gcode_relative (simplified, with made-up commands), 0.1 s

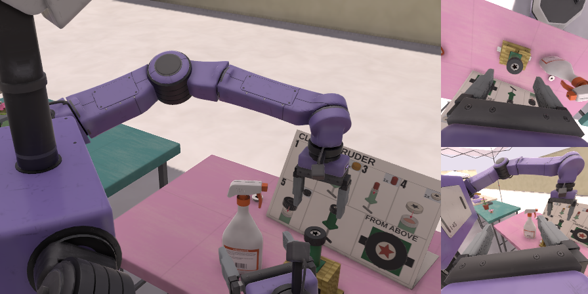R 335 -192 366, 14 99 -7, 99 -13 8, 94. L 590 10 255, 0 0 -100, -61 79 0, 85. Base. Camera 44 -737 875, 34 81 -47, 92 -39 0

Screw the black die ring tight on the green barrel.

M2
